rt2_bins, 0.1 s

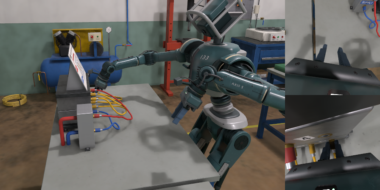R 640 -354 917, 51 0 -86, -2 -100 0, 16. L 361 336 1070, 50 -13 -86, -24 -97 0, 36. Base. Camera 704 1190 1517, -22 -91 -36, -97 24 1

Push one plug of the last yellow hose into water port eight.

0 125 128 128 128 128 128 236 128 128 128 128 128 128 172 128 128 128
